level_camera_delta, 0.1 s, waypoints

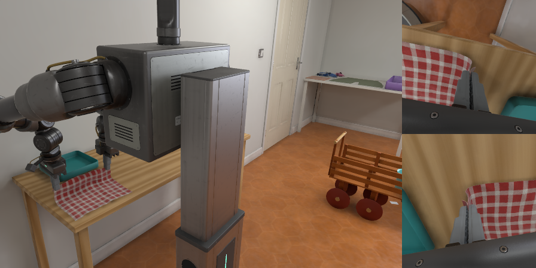R -406 617 1172, -11 99 4, 78 11 -62, 2. L -553 617 995, -6 99 10, -78 -11 62, 2. Base. Camera 692, 1 36 93, 100 -3 0

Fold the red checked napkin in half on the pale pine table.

R516496487499500499498 L516496487498500499498 B500500501
